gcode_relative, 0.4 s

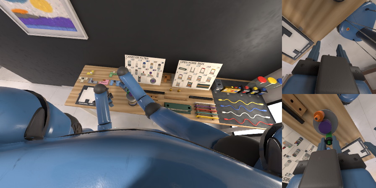R 487 179 240, 0 0 -100, -85 53 0, 24. L 362 306 201, 0 0 -100, -78 -62 0, 56. Base. Camera 94 8 947, 46 6 -89, 13 -99 0

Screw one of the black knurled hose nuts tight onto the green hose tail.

T1 G91 G1 X0.0 Y0.0 Z0.0 A0.0 B0.0 C0.0 S38.9
